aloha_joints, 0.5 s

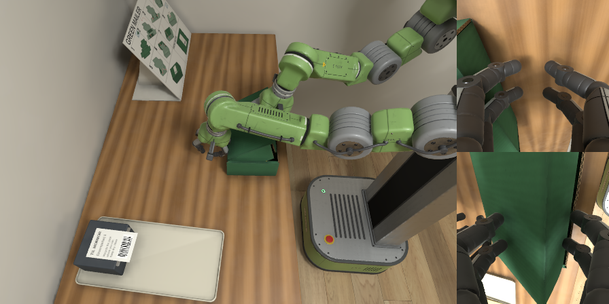R joints -28 -7 63 61 127 129 -23, 524 5 137, 25 1 -97, -97 -4 -25, 77, tips 18 -41 147, 18 52 150, -18 45 147, -18 -42 146. L joints -10 36 18 43 158 102 -29, 685 52 65, 18 -21 -96, 97 -10 21, 26, tips 19 21 146, 18 -21 146, -18 -20 146, -18 21 146. Torso joints 726. Base. Camera 591 596 867, 4 -55 -83, -100 -7 0
[-0.167, 0.636, 0.309, 0.748, 2.765, 1.773, -0.503, 0.21, 0.019, 0.021, 0.146, 0.018, -0.021, 0.146, -0.018, -0.020, 0.146, -0.018, 0.021, 0.146, -0.487, -0.127, 1.096, 1.058, 2.221, 2.249, -0.403, 0.61, 0.018, -0.041, 0.147, 0.018, 0.052, 0.150, -0.018, 0.045, 0.147, -0.018, -0.042, 0.146, 0.726, 0.000, 0.000, 0.000]

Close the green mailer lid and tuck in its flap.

[-0.167, 0.635, 0.309, 0.749, 2.765, 1.773, -0.504, 0.20, 0.019, 0.021, 0.146, 0.018, -0.021, 0.146, -0.018, -0.022, 0.147, -0.018, 0.021, 0.146, -0.484, -0.120, 1.084, 1.056, 2.230, 2.238, -0.396, 0.53, 0.018, -0.040, 0.147, 0.018, 0.042, 0.147, -0.018, 0.042, 0.147, -0.018, -0.042, 0.146, 0.726, 0.000, 0.000, 0.000]
